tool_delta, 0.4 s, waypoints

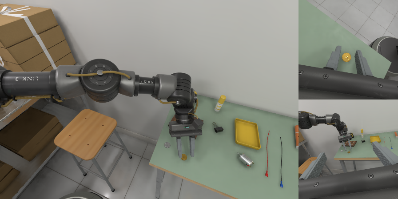R 115 335 -134, 14 7 99, 99 -2 -14, 110. L 128 532 225, 5 74 -67, -100 1 -7, 34. Camera 1374, -1 72 69, 100 2 0

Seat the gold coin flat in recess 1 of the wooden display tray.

R500500500 L496501503500500500500
